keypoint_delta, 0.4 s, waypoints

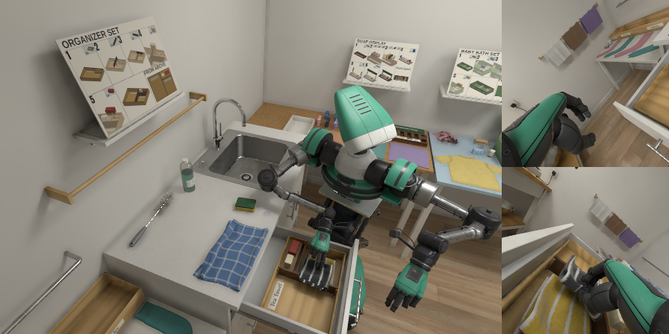R 308 1094 780, -17 92 -34, -35 -38 -86, 0, tips 17 44 122, 23 58 124, 7 58 125, -10 43 56, -22 42 51. L 458 881 494, -12 98 -13, 66 17 73, 29, tips 15 -25 124, 24 -69 125, 6 -70 125, -10 -40 66, -21 -39 60. Base. Camera 1164, 1 59 81, 100 -1 0

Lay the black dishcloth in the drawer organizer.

R504502509511507528510512526t500508497i499495498m499493497r499499500l501499501 L500500500503501503497499497t500500500i500501500m500500500r500500499l500500500 B500500500
